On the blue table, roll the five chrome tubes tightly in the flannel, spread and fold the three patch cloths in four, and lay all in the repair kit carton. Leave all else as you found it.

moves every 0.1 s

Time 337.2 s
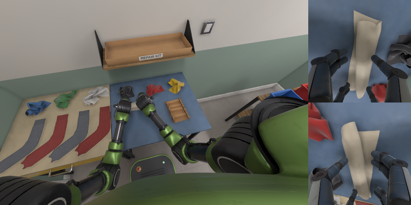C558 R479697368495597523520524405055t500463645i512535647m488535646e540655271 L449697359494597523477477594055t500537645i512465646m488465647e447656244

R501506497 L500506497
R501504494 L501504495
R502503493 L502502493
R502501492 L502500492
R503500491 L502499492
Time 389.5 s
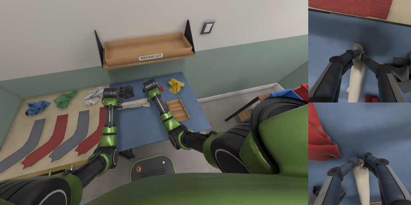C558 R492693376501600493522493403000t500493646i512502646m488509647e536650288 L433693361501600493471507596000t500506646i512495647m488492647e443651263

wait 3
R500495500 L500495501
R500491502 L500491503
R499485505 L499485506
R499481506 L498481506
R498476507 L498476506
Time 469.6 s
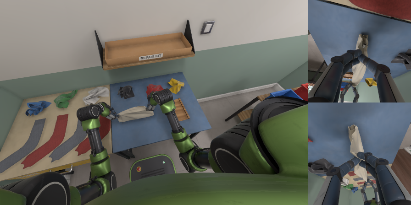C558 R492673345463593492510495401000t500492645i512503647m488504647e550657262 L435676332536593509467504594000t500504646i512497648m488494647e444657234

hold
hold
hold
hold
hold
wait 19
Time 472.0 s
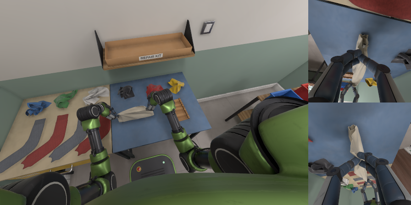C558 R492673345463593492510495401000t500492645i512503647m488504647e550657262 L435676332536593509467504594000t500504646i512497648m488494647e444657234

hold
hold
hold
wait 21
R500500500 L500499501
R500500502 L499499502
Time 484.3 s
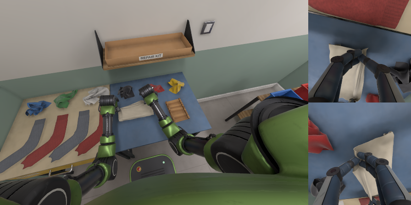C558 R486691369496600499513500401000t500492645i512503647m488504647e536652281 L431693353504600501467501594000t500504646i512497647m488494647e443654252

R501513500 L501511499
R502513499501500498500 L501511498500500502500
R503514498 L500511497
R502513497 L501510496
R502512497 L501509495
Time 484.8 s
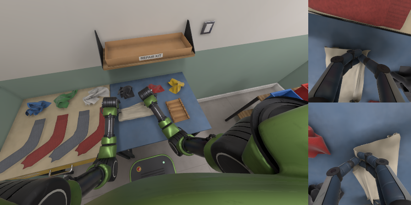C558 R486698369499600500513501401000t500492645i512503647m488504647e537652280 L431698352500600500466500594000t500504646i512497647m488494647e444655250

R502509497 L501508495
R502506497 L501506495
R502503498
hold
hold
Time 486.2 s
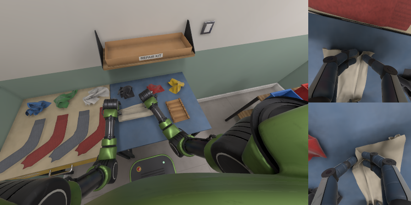C558 R487701369500600501513501401013t500484645i512513646m488514646e537653279 L431701351500600500466500594012t500515645i512487646m488486646e444655249

Rt500495501i500506501m500505501 Lt500506501i500494501m500495501
Rt500499500 Lt500501500
Li500501500
Lt500496499i500504499m500504499
Lt500493498i500507498m500506498
Li500506498
Lt500502501i500498501m500498501
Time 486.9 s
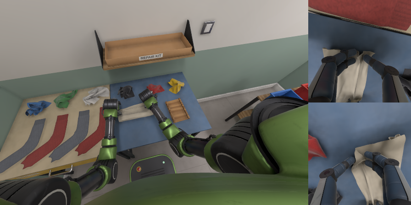C558 R486700369499600501513501401023t500480645i512519647m488519647e537653279 L431701351500600500466500594013t500516644i512486645m488485645e444655249

hold
Li500495501
hold
hold
hold
R501495499t500495500i500505500m500505500 L500495499t500505500i500495500m500495500
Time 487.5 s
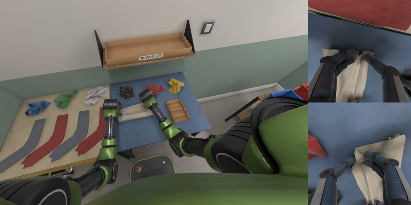C558 R486700369499600501513501401023t500480645i512519647m488519647e537653279 L431701351500600500466500594021t500520645i512481646m488481647e444655249

R501490499t500487500i500513500m500513500 L499490498t500513500i500487500m500487500
R503482498t500485500i500516500m500516500 L499482498t500516500i500484500m500484500
R505477497t500488500 L500477496
R509476491500498500500 L503477492500501500500
R512480483499497499500 L506480486
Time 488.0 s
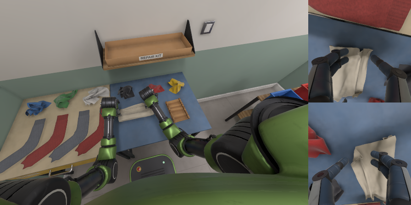C558 R488693368499600501514501401054t500464645i512535647m488535647e538653279 L431694350500600500467500594053t500536646i512465647m488466647e444655249

R514485476499496499500 L508485481500502500500
R514488473500496500500 L509488479
R514492472500497500500 L509492478499502500500
R513495474500498500500 L509494480
R511497479 L508497484
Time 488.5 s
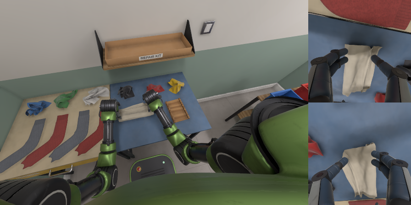C558 R493689358500600501518501402055t500463645i512536647m488536647e544655270 L434689342500600500469500595055t500536645i512464646m488465647e444656242

R508498484500499500500 L506498488
R505499490 L504499493
hold
hold
hold
R501502498 L500502498
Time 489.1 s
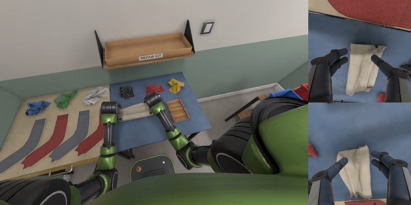C558 R496688353500600501519501402055t500463645i512536647m488536647e546656266 L436688339500600499469501595055t500536645i512464646m488465647e445656239

R502505496500499500500 L500505496
R503510494 L500510494
R503514493500499500500 L500513494
R503517494500499500500 L500517494
R502520495 L500519495
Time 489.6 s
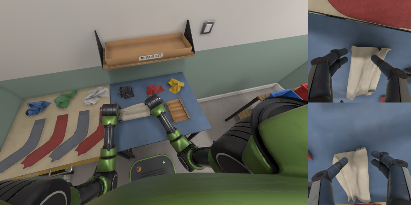C558 R497693351500600500521500402055t500463645i512536647m488536647e548656264 L436693337500600499469501595055t500536645i512464646m488465647e445657237

R501520497500499500500 L500520496
R501519497 L500519497
R500515498 L500515498
R500511499 L500511499
R500506499
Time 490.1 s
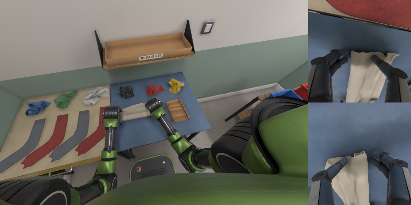C558 R497701350500600500521500402055t500463645i512536647m488536647e549657262 L436701336500600499469501595055t500536645i512464646m488465647e445657234

hold
hold
hold
Rt500504500i500496500m500495500 Lt500496500i500504500m500505500
Rt500505500i500495500 Lt500495500i500505500
Rt500505500i500495500m500494500 Lt500495500m500505500
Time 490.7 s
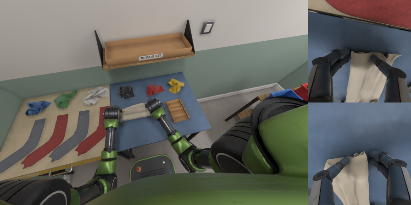C558 R497701350500600500521500402048t500467645i512532647m488532647e549657262 L436701336500600499469501595048t500533646i512468647m488468647e445657234

Rt500505500i500495500m500494500 Lt500495500i500505500m500506500
Rt500505500i500494500m500494500 Lt500495500i500505500m500506500
Rt500505500i500494500m500494500 Lt500495500i500505500m500506500
Rt500505500i500494500m500494500 Lt500495500i500505500m500506500
Rt500505500i500494500m500494500 Lt500495500i500505500m500506500
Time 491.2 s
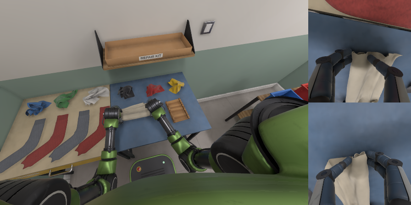C558 R497701350500600500521500402034t500474646i512525647m488524647e549657262 L436701336500600499469501595034t500526646i512474646m488476647e445657234

Rt500505500i500494500m500494500 Lt500495500i500505500m500506500
Rt500505500i500494500m500494500 Lt500495500i500505500m500506500
Rt500505500i500494500m500494500 Lt500495500i500505500m500506500
Rt500505500i500494500m500494500 Lt500495500i500505500m500506500
Rt500505500i500494500m500493499 Lt500495500i500505500m500506500
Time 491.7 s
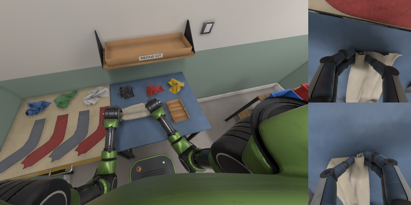C558 R497701350500600500521500402018t500481646i512516647m488516647e549657262 L436701336500600499469501595019t500519646i512481647m488485647e445657234

Rt500505500i500494500m500493499 Lt500495500i500505500m500506500
Rt500505500i500494500m500493500 Lt500495500i500505500m500506499
Rt500505500i500494500m500494500 Lt500495500i500505500m500506499
Rt500505500i500494500m500494500 Lt500495500i500505500m500506500
Rt500505500i500494499m500493499 Lt500495500i500505500m500505500
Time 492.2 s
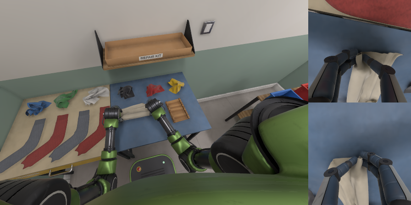C558 R497701350500600500521500402004t500488646i512508647m488508648e549657262 L436701336500600499469501595005t500512646i512488647m488491647e445657234

Rt500506500i500494499m500493499 Lt500494500i500505500m500506500
Rt500506500i500494500m500493499 Lt500494500i500505500m500507499
Rt500507499i500495500m500493499 L500500499t500493499i500505500m500508499
Rt500507497i500497499m500493497 Lt500498499i500506500m500504499
Rt500517492i500490495m500484493 Li500507499m500504498
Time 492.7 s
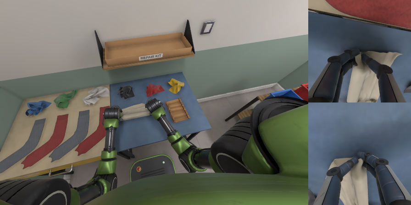C558 R497701350500600500522500402000t500491647i512502647m488507649e549657262 L436701336500600499469501595001t500511647i512492648m488492649e445657234

Rt500525486i500483491m500477488 Li500508498
Rt500527484i500482490m500474487 Lt500490496i500506497m500510496
Lt500480491i500512494m500517493
Lt500472485i500518490m500524488
Lt500471483i500520489m500525487
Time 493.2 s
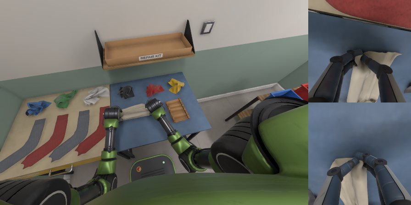C558 R497701350500600500522500402000t500493645i512497645m488507648e549657262 L436701336501600499469501595000t500508646i512498646m488494648e445657234

hold
Li500516491
Lt500475485
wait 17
R501498499 L500498499
R501495499 L500495499
R501492499 L500491499
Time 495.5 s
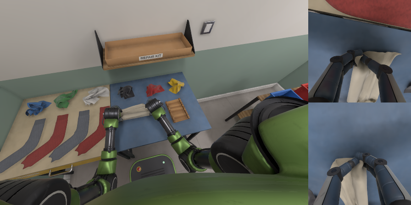C558 R497701350500600500522500402000t500493645i512497645m488507649e549657262 L436701336501600499469501595000t500507645i512498645m488494648e445657234

R500488500 L500488499
R500486500 L500486500
R500485499 L501485500
R500485499 L501485499
R500486499 L501486499
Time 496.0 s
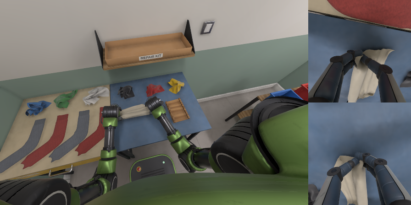C558 R497695350500600500521500402000t500493645i512497645m488507649e548656263 L436695336500600500469501595000t500507645i512498645m488494648e445657235

R500488499 L500489499
R501491499 L500491500
R501494499 L500495499
hold
hold
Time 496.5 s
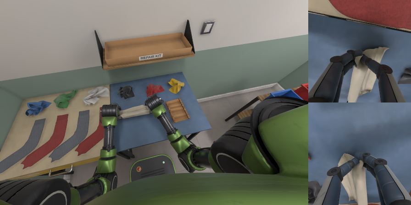C558 R497692350500600500521500402000t500493645i512497645m488507649e548656263 L436692336500600499469501595000t500507645i512498645m488494648e445657236

R500499500
hold
R500499499 L500498499
R500496499 L500495499
R501491498 L500491498
R501485497 L501486498
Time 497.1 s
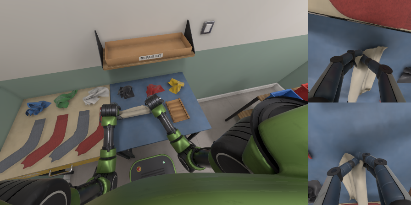C558 R497690350500600500521500402000t500493645i512497645m488507649e548656263 L436690336500600499469501595000t500507645i512498645m488494648e445657236

R501480496 L501481497
R501477496 L501477496
R501475495 L501474495
R501474495 L501473495
R502473494 L501473494
